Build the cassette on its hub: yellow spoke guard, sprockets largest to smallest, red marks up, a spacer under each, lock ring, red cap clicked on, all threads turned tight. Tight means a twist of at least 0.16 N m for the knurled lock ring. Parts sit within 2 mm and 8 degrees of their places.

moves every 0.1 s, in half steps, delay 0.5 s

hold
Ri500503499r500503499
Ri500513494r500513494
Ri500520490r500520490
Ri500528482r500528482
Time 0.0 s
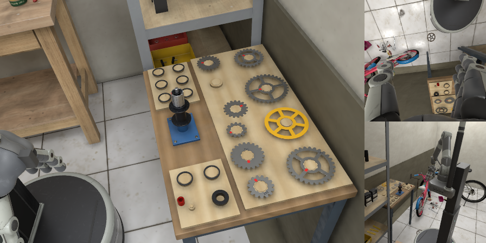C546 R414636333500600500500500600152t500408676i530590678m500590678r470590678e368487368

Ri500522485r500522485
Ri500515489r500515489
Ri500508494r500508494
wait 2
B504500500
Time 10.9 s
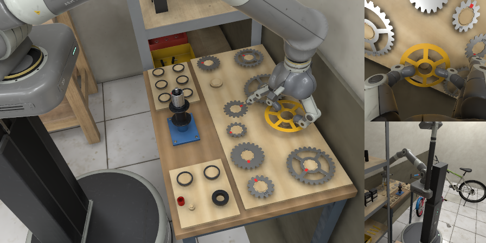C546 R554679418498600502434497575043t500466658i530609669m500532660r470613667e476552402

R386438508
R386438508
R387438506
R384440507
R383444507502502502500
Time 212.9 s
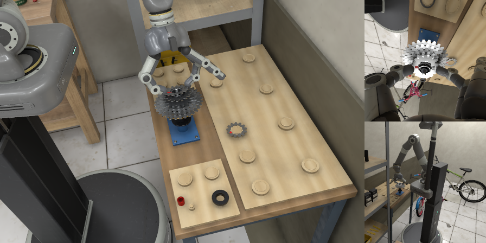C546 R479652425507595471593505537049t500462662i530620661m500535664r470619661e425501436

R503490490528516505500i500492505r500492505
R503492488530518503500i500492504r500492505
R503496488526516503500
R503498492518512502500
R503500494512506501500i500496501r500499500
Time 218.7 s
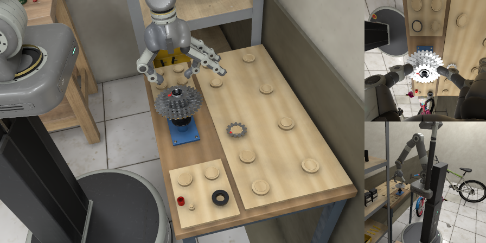C546 R478649434500600499599500514053t500460664i530625657m500537664r470625657e423499425

R466546502502528498500t500501500i500500501m500499499r500500501
R480532498502516498500t500502497i500501499m500502500r500500499
R494522497t500502497
R500510500500500500500i500501499m500501501r500501499
Ri500502498
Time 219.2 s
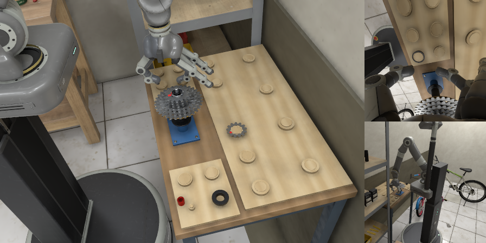C546 R470672454499600499599501488047t500463659i530624657m500534660r470624657e438510443

Ri500503497
Ri500504497
hold
Ri500503497
hold
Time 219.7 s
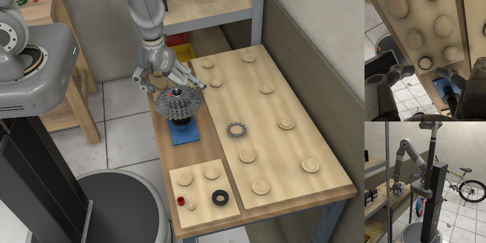C546 R465680454500600499597500475046t500464658i530622660m500534660r470624657e443515447

hold
R500512498
R500522498
R500526498500498500500
R498524498
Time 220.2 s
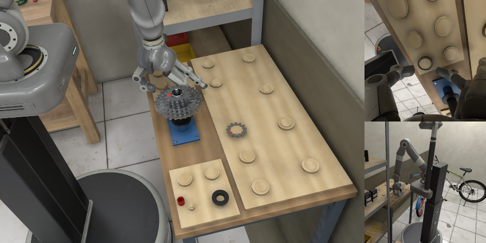C546 R465680454500600499597500475046t500464658i530625657m500534660r470625657e443515447

R498518498
R500512500
R500506500
hold
hold
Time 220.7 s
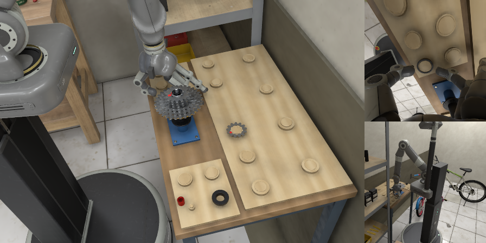C546 R465684454500600499597500476046t500464658i530625657m500534660r470625657e446518448

R500500500t500503500m500496500
Rt500506501m500493500
Rt500501500i500498502m500497499r500498502
Rt500504500i500500501m500497500r500500501
Rt500505500m500495500
hold
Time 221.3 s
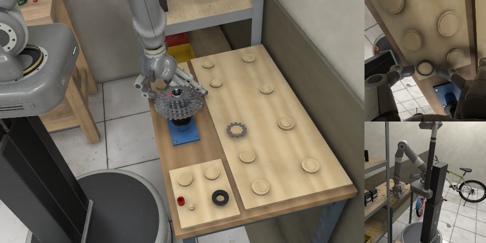C546 R465687454500600499597500476046t500464658i530625657m500534660r470625657e449520448

Rt500499500m500499500
Rt500501499m500497498
Rt500502498i500497502m500495497r500497502
R500498500i500495504r500495504
R500494500t500503499i500495504m500495499r500495504
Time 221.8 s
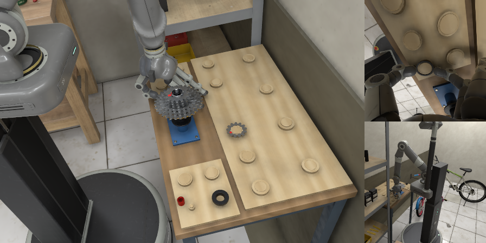C546 R465687454500600499597500476037t500469658i530625657m500529660r470625657e449520448

R500488500i500498502r500498502
R500482500t500503499
R500476500t500504499i500501499r500501499
R500476500
R500480500
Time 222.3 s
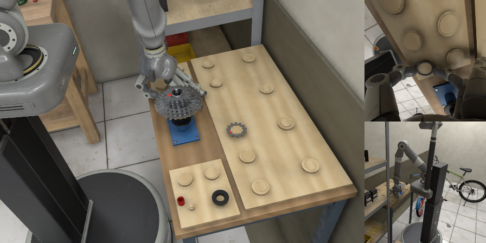C546 R465686454500600499597500476033t500470658i530618662m500527659r470618663e449520448

R500486498i500498502m500495498r500498502
R500492500
hold
Ri500499500r500499500
Ri500501499r500501499
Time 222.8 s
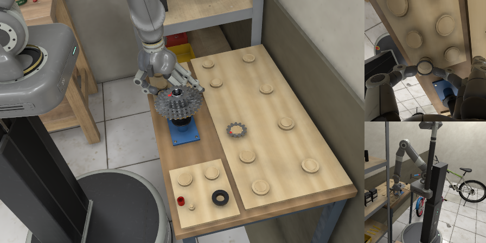C546 R465681454500600499597500476033t500470658i530615665m500527660r470615665e444516447

R500498500i500501499r500501499
R502486500500498500500i500497502r500497502
R508472501500494500500
R526456503500478500500
R542440501500466500500
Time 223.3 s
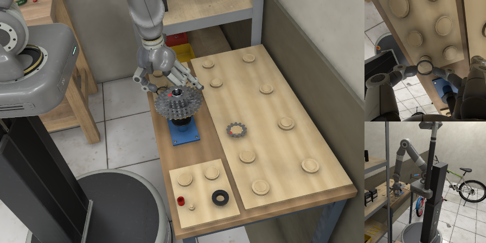C546 R465679454500600499597500476033t500470658i530613667m500527660r470613667e443514446

R545420473
R539408438500500502500
R528406415500518500500i500498501r500498501
R521416404500532500500
R515438403500538502500
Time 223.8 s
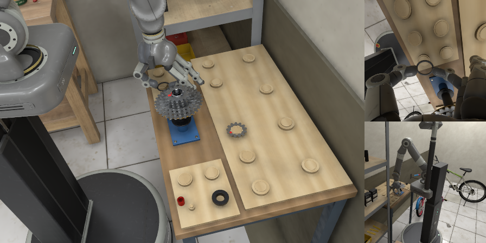C546 R468673454500600500599500484033t500470658i530610668m500527660r470610668e438511444

R514462409500536502500
R511500433498526502500
R506532460498516502500
R504538482
R501526494
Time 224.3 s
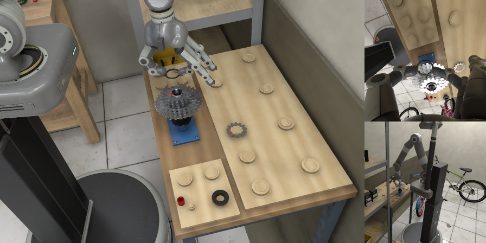C546 R477650437501600500598499480033t500470658i530608669m500527660r470608669e422499428

R498512500
hold
hold
hold
hold
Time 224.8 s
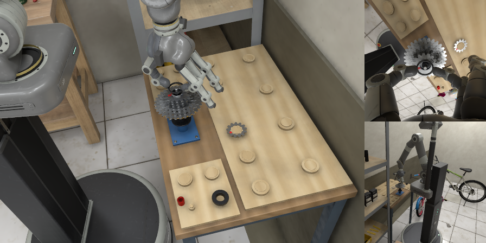C546 R480650422499600500592501460033t500470658i530608670m500527660r470608670e424499424

hold
hold
R500502498
R500504498
R500506500
R500506502
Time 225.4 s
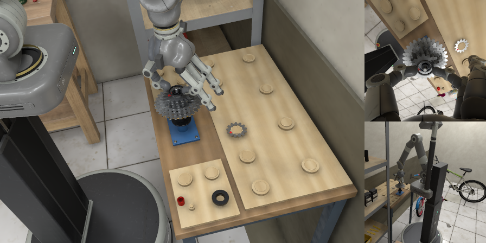C546 R480652422500600500592500461033t500470658i530608670m500527660r470608670e425500424

R500506500
hold
hold
hold
Rt500502499m500497499
Rt500499500m500499500
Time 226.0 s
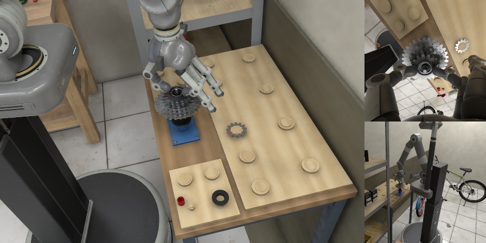C546 R480653422500600500592500461033t500470658i530608670m500527660r470608670e427500424

R500498500t500498500m500502500
Rt500497500m500503500
Rt500495500m500505500
Rt500495500i500507495m500506500r500507495
Ri500512492m500505500r500512492
Ri500513490r500513490
Ri500510492r500510492
Ri500505496r500505496
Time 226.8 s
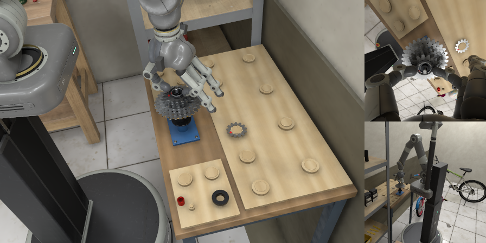C546 R480653422500600500592500461035t500469658i530608670m500528660r470608670e427501424

hold
hold
R498494500i500503497r500503497
R498484500
R512472503500506500500i500501499r500501499
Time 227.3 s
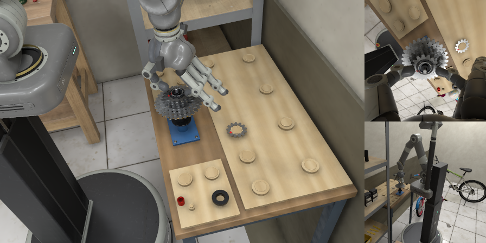C546 R480653422500600500592500460046t500464658i530619662m500534660r470619662e427501424

R531464509500514500500
R559478511500520500500t500498502m500502502
R588506506500526500500
R603536499500528500500
R604554489500524500500
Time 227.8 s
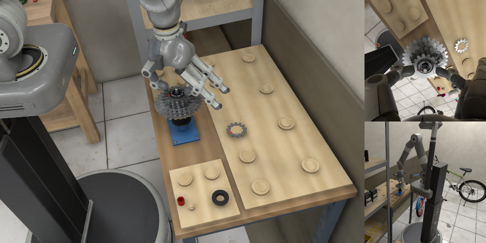C546 R480651422500600500592500461046t500464658i530624657m500534660r470624657e425500424

R597564483500518498500
R589572478500514498500
R569574475500504498500
R542572470500488496500
R515564472500480496500
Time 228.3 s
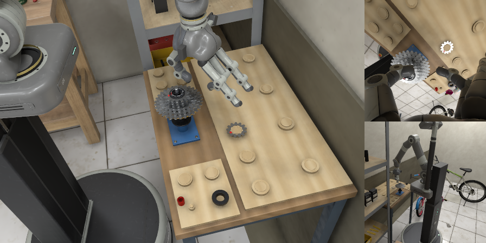C546 R498650423499600500582500442050t500462660i530625657m500536662r470625657e435505427

R498554478500480496500
R495542487500486498500
R496526496500494498500
R498514500
hold
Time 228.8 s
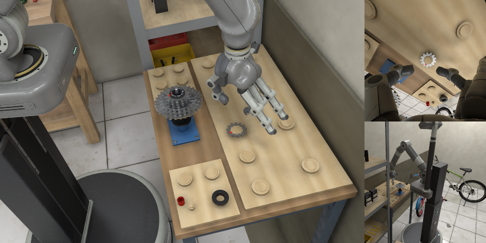C546 R519669417499600500578501437050t500462660i530625657m500536662r470625657e459523426

hold
hold
hold
hold
hold
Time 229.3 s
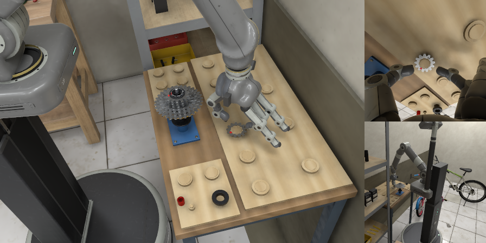C546 R519679414500600500584500446050t500462660i530625657m500536662r470625657e464529423

hold
R500512500
R500522500
R500526498
R500522498
R500518500
R500512500
R500506500
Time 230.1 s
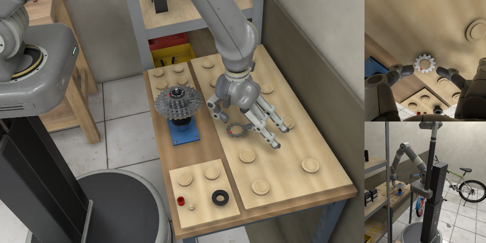C546 R519681414500600500584500446050t500462660i530625657m500536662r470625657e464529423

R500502500
R500502500
Rt500501499m500495498
Rm500499500
Rt500503498i500498502m500496499r500498502
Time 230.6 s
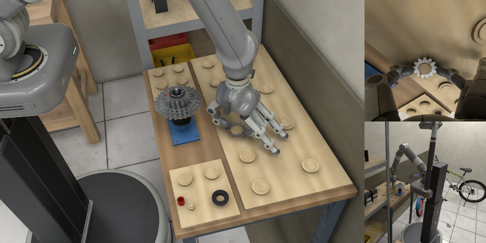C546 R519686414500600500584500446050t500462660i530625657m500536662r470625657e467533422

Rt500504498i500493506m500496499r500493506
R500500500
Ri500493506r500493506
R500498500i500492506m500496499r500492506
R500496500i500493505r500493505
R500490500i500496503r500496503
R500484500t500503499i500496503m500496497r500496503
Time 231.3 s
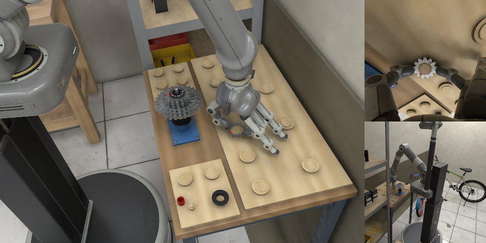C546 R519687414500600500584500446047t500464658i530621660m500535662r470621660e467533422

R500480500i500496503r500496503
R500476500i500497502r500497502
R500478500
R500482500
R500490500
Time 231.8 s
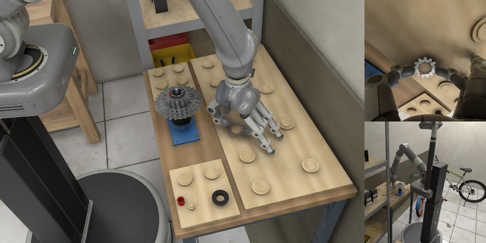C546 R519685414500600500584500446044t500465658i530612667m500533661r470612667e467533422

R500496500
Ri500499500r500499500
hold
Ri500498501r500498501
R500494500i500496502r500496502
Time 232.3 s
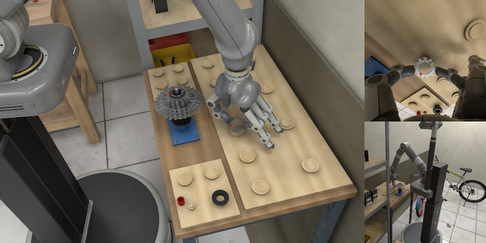C546 R519679414500600500584500446044t500465658i530609669m500533660r470609669e464529423

R500484500
R503468506500508500500
R506448515500522500500
R492434519498528500500
R458422519498526500500
R428418518500518500500
R412422514500512500500
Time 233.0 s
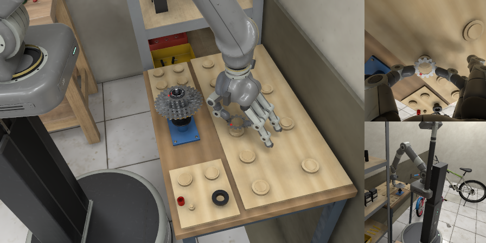C546 R519678414500600500584500446044t500465658i530605671m500533660r470605671e463527423

R406432510500508502500
R404438510500506502500
R406454510
R411480508500498504500
R431508506498496504500
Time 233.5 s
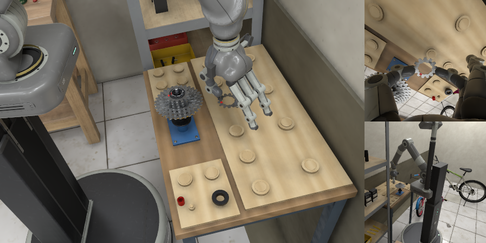C546 R511659419501600499571499429044t500465658i530604671m500533660r470604671e448514429

R462530502
R484536500
R494528499
R498514500t500504499m500494499
hold
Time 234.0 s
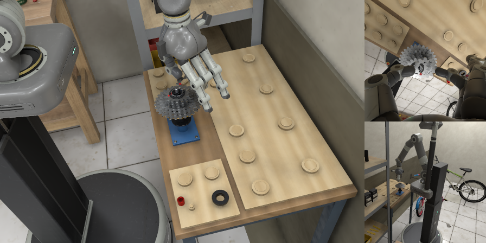C546 R485645422502600499567498426044t500465658i530604671m500533660r470604671e422499427

hold
R500500500
hold
hold
hold
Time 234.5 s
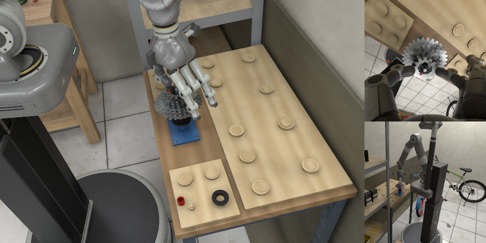C546 R480652422500600498568498427044t500465658i530604671m500533660r470604671e425500428

hold
R500502500
R500504500
R500504500
R500502500
R500502500
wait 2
R500500500
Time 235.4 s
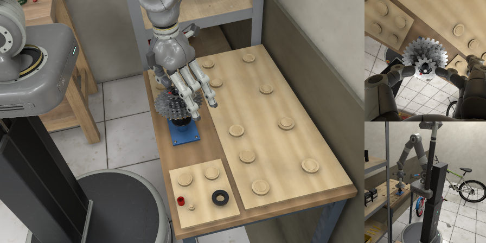C546 R480652422500600498568499427044t500465658i530604671m500533660r470604671e426500428

hold
hold
R498502500
hold
R500500498
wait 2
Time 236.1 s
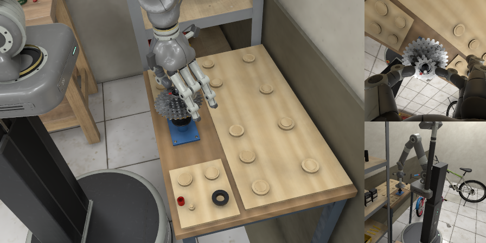C546 R480653422500600498568498427044t500465658i530604671m500533660r470604671e426501428

R500500500
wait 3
Ri500501499m500495498r500501499
R500498500t500501500i500509494m500498500r500509494
R500496500t500498501i500518488m500502501r500518488
R500492500t500497501i500518487m500503502r500518487
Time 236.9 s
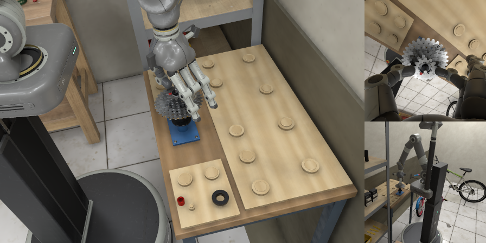C546 R480653422500600498568498427044t500465658i530604671m500533660r470604671e426501428

R500484500502498500500m500504502
R500476496t500497502i500505496r500505496
R503470476502496500500t500499501i500503497m500501500r500503497
R509470453502492502500t500502499i500505495m500497498r500505495
R521494424500490502500i500503497m500496499r500503497
R531522403500490500500i500505496m500498498r500505496
R538540396500494500500t500502499i500504496m500497499r500504496
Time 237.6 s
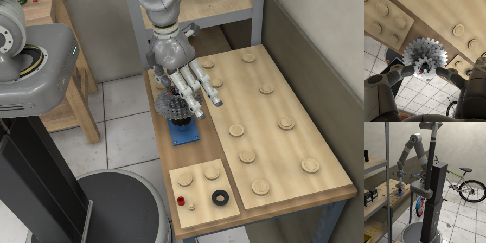C546 R480651422500600499569499427048t500463659i530621661m500535662r470621661e424500427

R540548396500500500500t500505498i500501499m500493497r500501499
R541552398498504500500t500500499i500505496m500501500r500505496
R541552400498506498500t500499500i500505496m500502500r500505496
R541552402498506498500i500505496r500505496
R541552406498506498500i500503497r500503497
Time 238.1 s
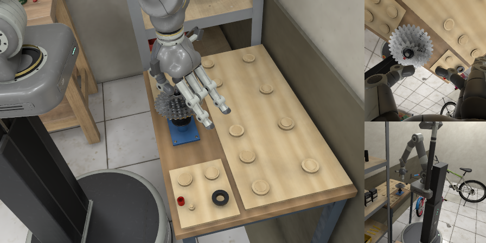C546 R484648406500600500574500433045t500464658i530620661m500533661r470620661e426500421

R538548416500506498500
R530544429500506498500i500502498r500502498
R522538446498504498500
R518534464498504498500i500504496r500504496
R510526481498502498500
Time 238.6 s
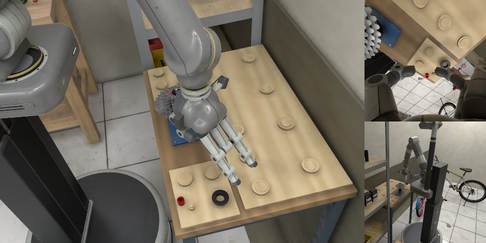C546 R494661381499600500572501431043t500466657i530623659m500532660r470623659e447513408

R503518494
R500508500
Ri500504496r500503497
hold
Rr500503497
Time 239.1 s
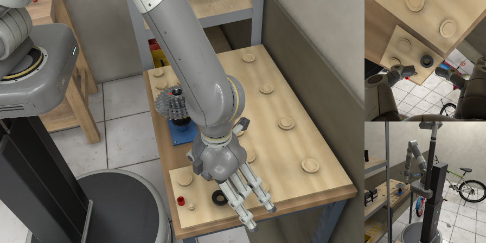C546 R503675360499600500569501427044t500465657i530622659m500533660r470623659e458525396

Rr500505496
hold
Rr500504497
Rr500501499
hold
Rr500499501
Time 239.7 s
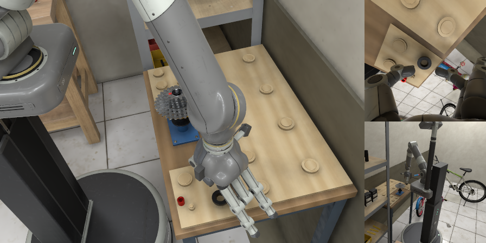C546 R503677359500600500569500427044t500465657i530622659m500533660r470621660e459527395

R500502500r500501499
R500510500
R500520500r500501499
R500526500
R500524500
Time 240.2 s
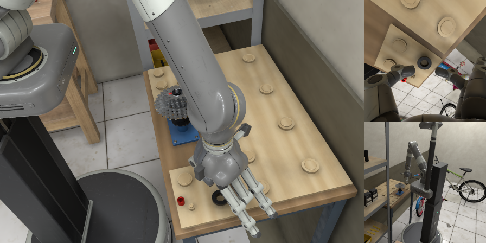C546 R503677359500600500569500427044t500465657i530622659m500533660r470624657e459527395

R500518500
R500512500r500502498
R500506500
R500502500
hold
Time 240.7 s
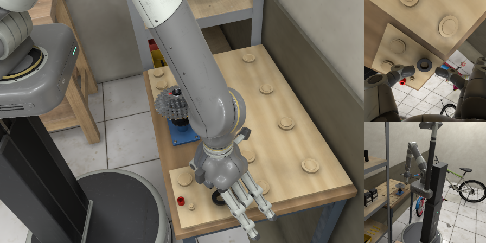C546 R503681359500600500569500427044t500465657i530622659m500533660r470623658e461529394

Rt500507500i500503497m500492500r500502498
Rm500490500
Rm500495500
Rt500504500m500495500
Rt500499500i500503497m500498500
Rt500501499i500501499m500494498r500500499
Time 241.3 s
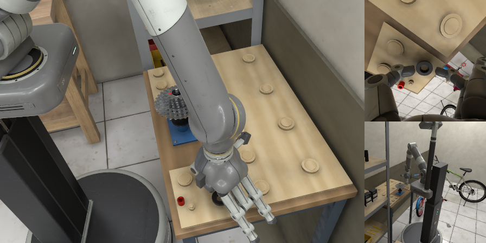C546 R503684359500600500569500427044t500465657i530622659m500533660r470623659e462531393

R500502500t500504498i500497502m500491496r500496503
Rt500505497i500494505m500490495r500493506
Rt500507498i500493505m500489496r500493505
R500500500i500495504r500495504
R500498500i500496503r500495503
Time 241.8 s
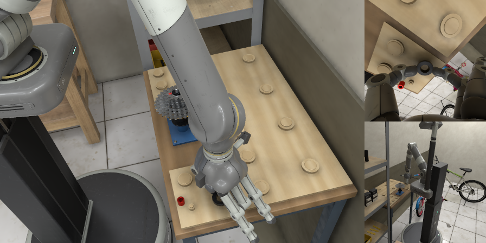C546 R503684359500600500569500427032t500470658i530621661m500526660r470622659e462531393

R500496500t500507497i500494504r500494504
R500490500i500497502
R500484500r500495503
R500478500i500498501
R500476500
R500478502r500497501
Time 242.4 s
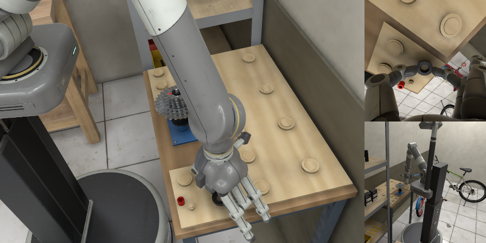C546 R503684359500600500569500427032t500470658i530611668m500525660r470611668e462531393

R500482500i500497502r500497501
R500488500i500497502r500497502
Rr500495502
Ri500499500
Ri500501499r500498501
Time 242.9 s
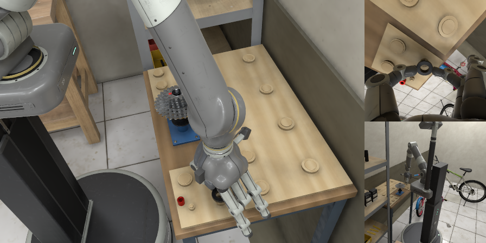C546 R503679359500600500569500427032t500470658i530606671m500525661r470604672e460528394

Ri500500499r500497501
R500494500500498500500i500498501
R498484502500494500500i500496502r500497501
R495474509500480500500i500495502
R492468521500460500500
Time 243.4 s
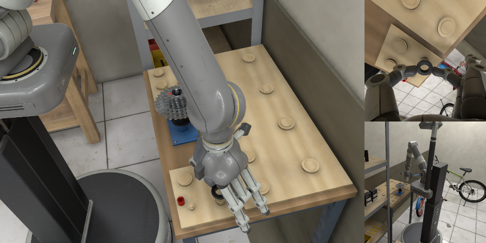C546 R503677359500600500569500427032t500470658i530603673m500525661r470597675e458527395

R489462529500442500500
R486456537500428502500i500497501
R485454541500420502500
R483456542500416502500
R483456542502414502500
